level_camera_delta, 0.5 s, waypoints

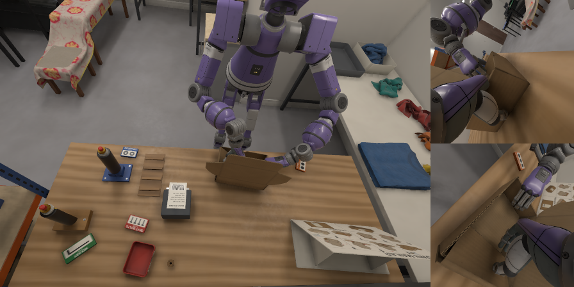R 172 868 418, -46 81 -36, 88 38 -27, 33, tips 15 20 124, 21 68 125, 4 68 125, -12 68 121. L 365 914 405, -25 85 -45, 96 17 -21, 5, tips 14 -40 123, 21 -59 125, 4 -60 125, -13 -61 122. Base. Camera 937, 10 84 53, 99 -12 0

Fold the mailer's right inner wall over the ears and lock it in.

R493491504507510522513t500495500i500510500m500509500r500510500 L500503500499500500495t500490496i500508497m500505498r501503499 B500500500
